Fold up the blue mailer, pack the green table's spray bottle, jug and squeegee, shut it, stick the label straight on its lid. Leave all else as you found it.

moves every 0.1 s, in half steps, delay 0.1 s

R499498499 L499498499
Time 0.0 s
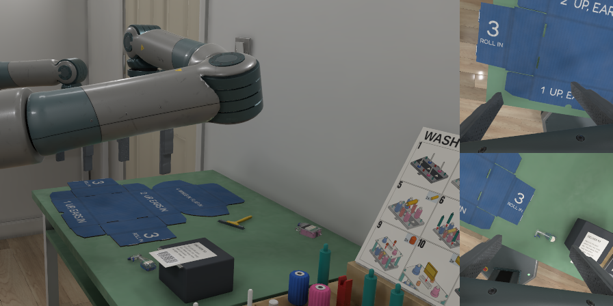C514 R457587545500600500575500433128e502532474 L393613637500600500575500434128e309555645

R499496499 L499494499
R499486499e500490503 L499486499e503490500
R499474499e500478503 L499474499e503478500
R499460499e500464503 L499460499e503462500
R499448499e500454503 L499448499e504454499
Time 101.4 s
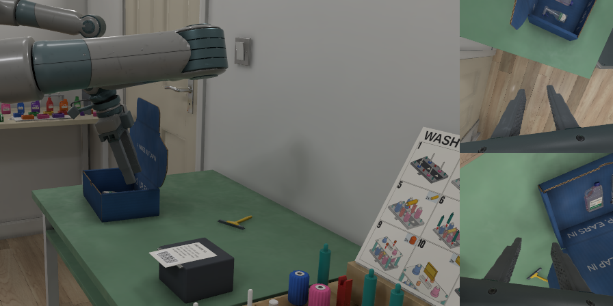C514 R445607589531594512510484598057e486522529 L396584689500600500445500416040e311505686

R530498424502550508500
R533498426502550508500
R542498434503550507504
R554498445507548504500
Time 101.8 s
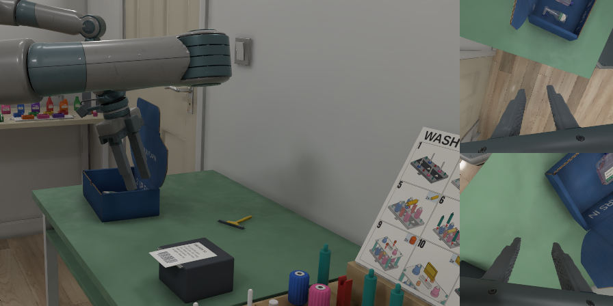C514 R451607576528596505538484591063e489524515 L396584689500600500445500416040e311505686

R565498461508548505500
R572498480508550505500e498506430
R575498501508550505503e496500457
R576498518506550506500
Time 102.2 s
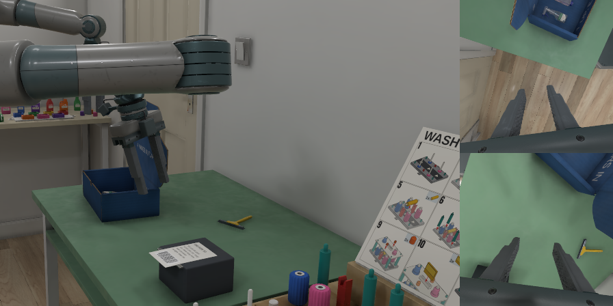C514 R462607570526597502563482576066e489526500 L396584688500600500445500416040e311506686

R574498529506550506500
R574496533506550506500
R574496533506548506504
R573496535506548506500
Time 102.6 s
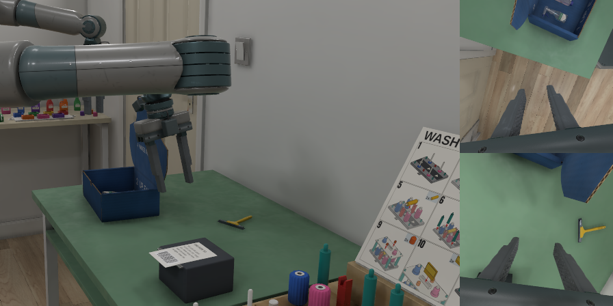C514 R474607575522598498582483554070e489526498 L396584689500600500445500416040e311506686

R573498535508550505500
R572498536508550505500
R572498536508550505503
R572498536506550506500e502498534
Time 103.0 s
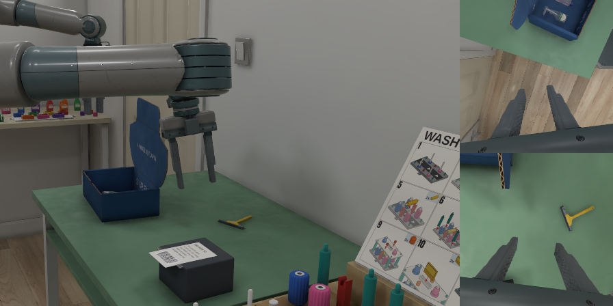C514 R487607581517599496595485528073e489527500 L396584689500600500445500416040e311506686

R572500536506550506500
R571502538506548506500
R566506542508548505500
R561512546508548505500
